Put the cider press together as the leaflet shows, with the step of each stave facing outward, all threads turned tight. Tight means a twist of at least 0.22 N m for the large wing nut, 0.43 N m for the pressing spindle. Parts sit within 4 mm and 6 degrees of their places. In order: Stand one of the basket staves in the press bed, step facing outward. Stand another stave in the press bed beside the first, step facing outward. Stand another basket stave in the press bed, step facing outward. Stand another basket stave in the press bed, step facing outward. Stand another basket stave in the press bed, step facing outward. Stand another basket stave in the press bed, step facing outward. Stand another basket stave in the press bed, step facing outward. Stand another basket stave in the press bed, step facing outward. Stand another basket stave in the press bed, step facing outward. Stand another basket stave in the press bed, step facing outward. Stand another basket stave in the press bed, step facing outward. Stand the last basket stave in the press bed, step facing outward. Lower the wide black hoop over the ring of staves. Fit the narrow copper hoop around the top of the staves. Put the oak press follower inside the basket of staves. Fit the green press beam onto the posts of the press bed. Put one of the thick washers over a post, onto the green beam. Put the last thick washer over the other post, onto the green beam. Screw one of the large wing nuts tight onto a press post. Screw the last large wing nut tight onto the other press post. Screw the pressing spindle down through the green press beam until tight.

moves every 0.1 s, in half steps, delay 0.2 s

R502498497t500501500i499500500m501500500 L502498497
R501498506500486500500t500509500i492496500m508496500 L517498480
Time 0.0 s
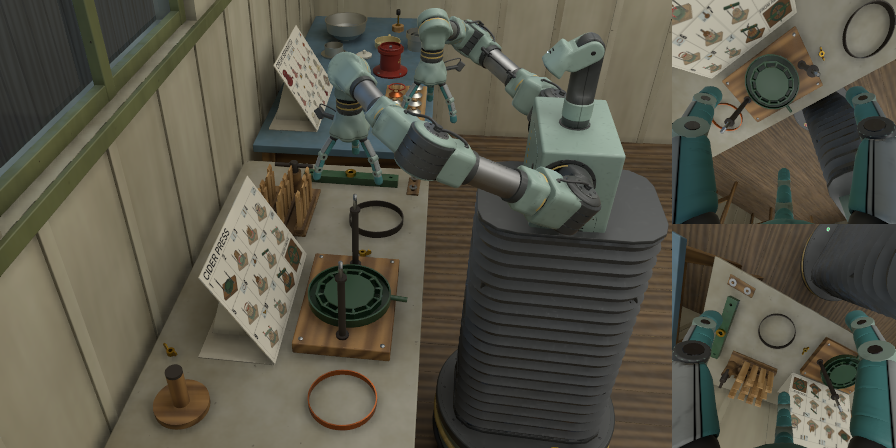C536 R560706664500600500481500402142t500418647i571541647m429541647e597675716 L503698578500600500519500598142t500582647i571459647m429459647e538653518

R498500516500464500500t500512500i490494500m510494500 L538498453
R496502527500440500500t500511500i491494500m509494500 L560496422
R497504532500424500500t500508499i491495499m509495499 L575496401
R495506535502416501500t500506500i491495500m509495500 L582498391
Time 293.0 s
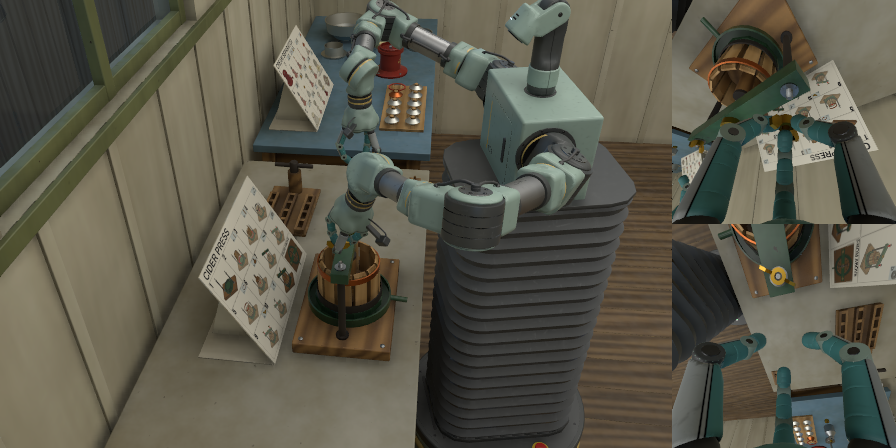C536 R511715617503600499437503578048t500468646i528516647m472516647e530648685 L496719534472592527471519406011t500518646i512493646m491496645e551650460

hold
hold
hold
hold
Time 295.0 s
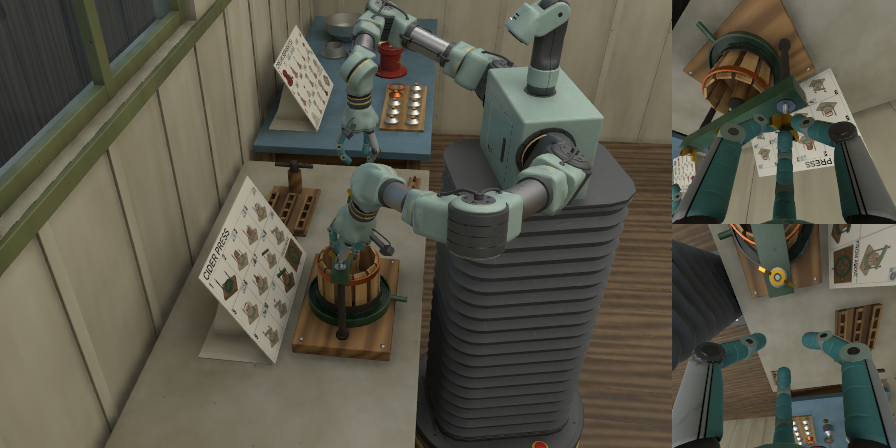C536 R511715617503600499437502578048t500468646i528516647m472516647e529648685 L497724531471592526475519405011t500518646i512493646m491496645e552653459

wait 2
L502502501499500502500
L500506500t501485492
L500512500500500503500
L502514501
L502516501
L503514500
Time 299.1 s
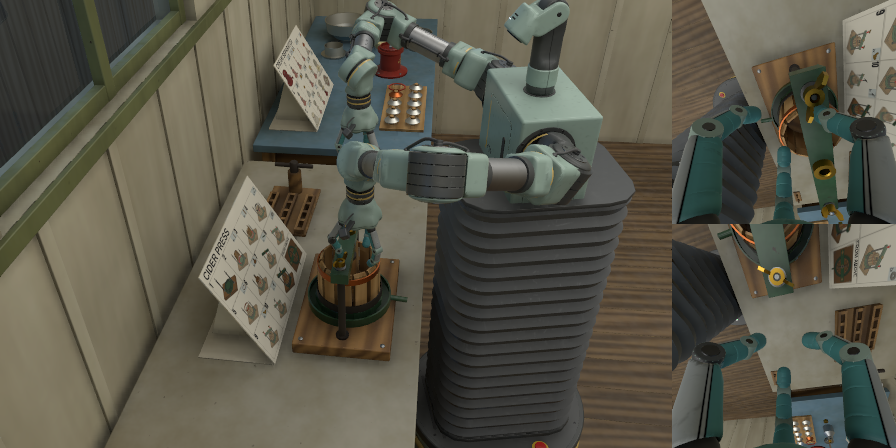C536 R511715618503600499437503578048t500468646i528516647m472516647e529648685 L509729536500600500400500492062t500542647i533481647m467481647e539641478

L458500448500526500500t500499500
L442500479500526500500
L443500509498526499500t500503501
L462498537498526499500t500504501
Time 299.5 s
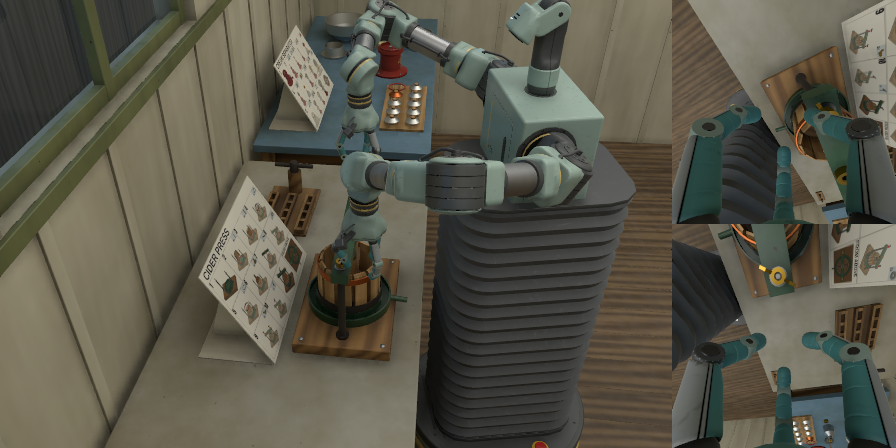C536 R512715617502600499437502578048t500468646i528516647m472516647e529648685 L508729525500600501400500508057t500534646i533481647m467481647e544642471

L486498551500526500500t500505501
L518498547500526500500
L542498534502526501500t500504500
L557496506499528502500
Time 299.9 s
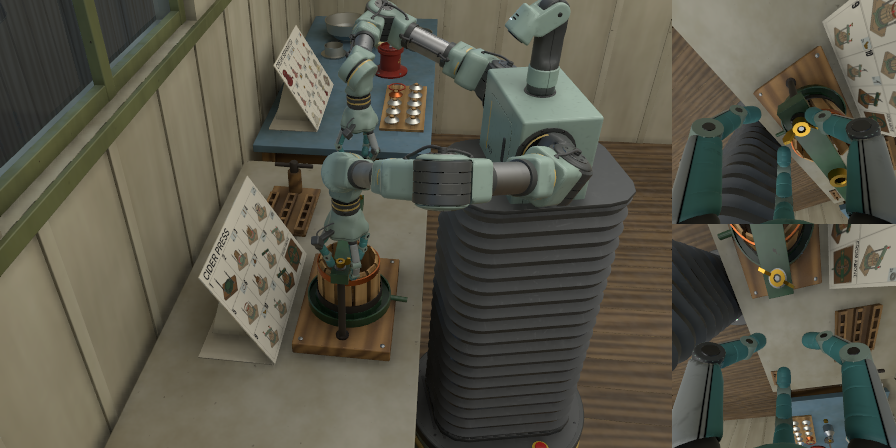C536 R511715617503600499437502578048t500468646i528516647m472516647e529648685 L500729529501600500403500524059t500536647i533481647m467481647e540642477

L557498479500528500500e525490471
L540498450500528500500t500498500
L518498437500526500500t500496500e535512451
L487500435500526500500t500494499e524526458
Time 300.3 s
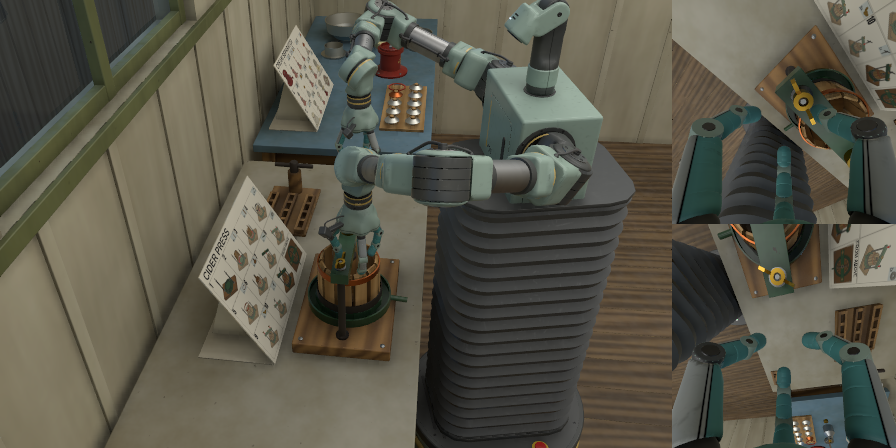C536 R511715618503600499437503578048t500468646i528516647m472516647e529648685 L507729532500600500408500540063t500543647i533481647m467481647e541641476

L457500440500524500500t500494499e509526477
L440500470500524500500
L435500498500524500500
L449498530499526502500
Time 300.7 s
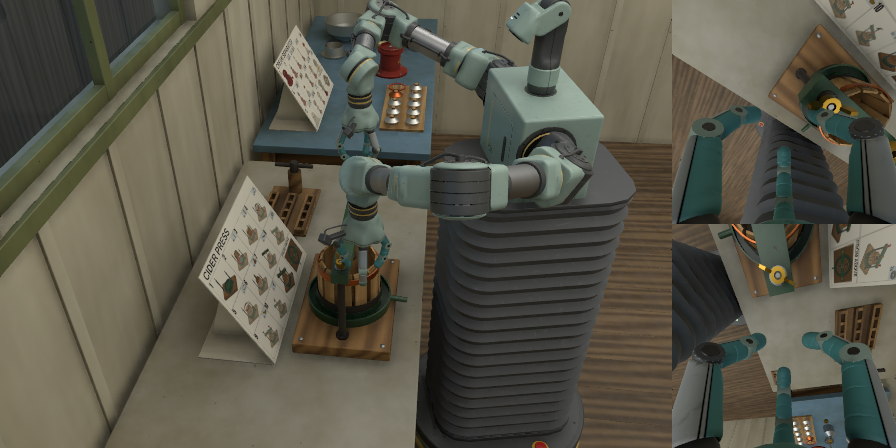C536 R512715618503600499437503578048t500468646i528516647m472516647e529648686 L507729522500600501416500555060t500538646i533481647m467481647e546643469

L473498549500526500500t500503501
L506498553499526502500t500504501
L532498542500526500500t500504501
L552498517500528500500
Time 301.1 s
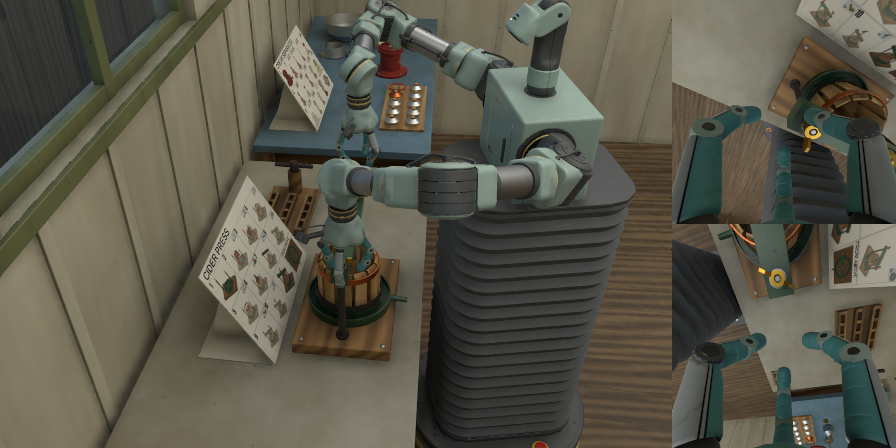C536 R511715617503600499437502578048t500468646i528516647m472516647e529648685 L498729524500600501426500567058t500535646i533481647m467481647e541644474

L554498489500528500500t500503500
L542498461500526500500
L523498443500526500500
L492498438500526500500t500497500
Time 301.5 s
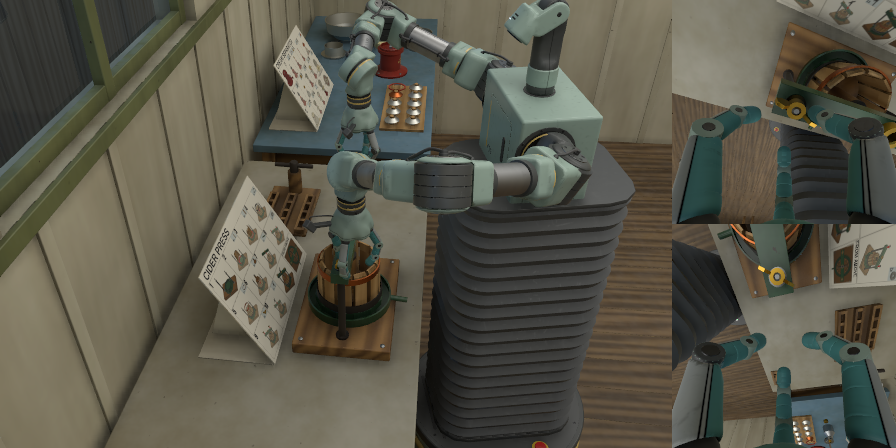C536 R511715618503600499437503578048t500468646i528516647m472516647e529648685 L504729528500600500438500578061t500540647i533481647m467481647e541643474

L466498444500526500500t500495500
L440498467500526500500t500494499
L430500492500526500500
L440500526500526500500
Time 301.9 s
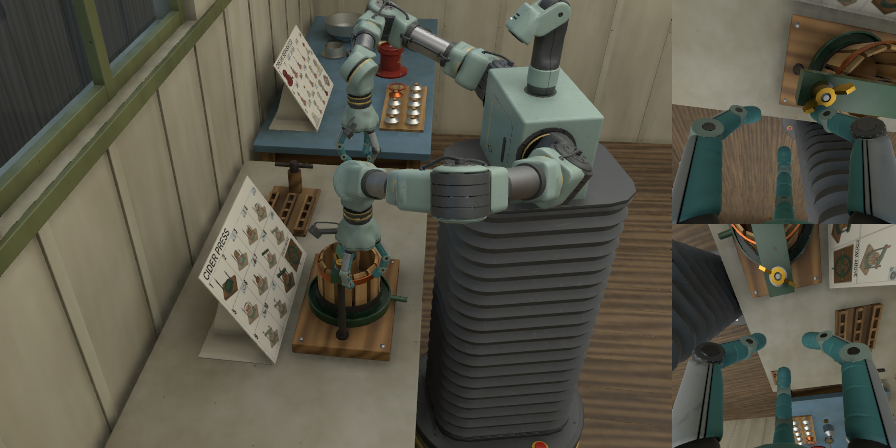C536 R512715618502600499437502578048t500468646i528516647m472516647e529648685 L505729519500600501452500588061t500540647i533481647m467481647e546644468

L461500548499526502500
L494498557499526502500
L523498551499526502500t500503501
L545496529500526500500
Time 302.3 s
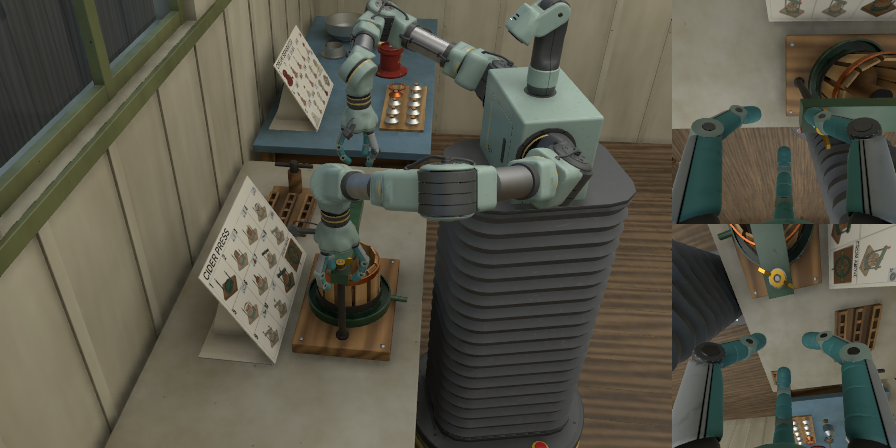C536 R511715617503600499437502578048t500468646i528516647m472516647e529648685 L494730520501600501467499594058t500535646i533481647m467481647e541645474

L554496504500526500500t500504501
L544498472500526500500
L527500451500526500500
L501500442500518500500
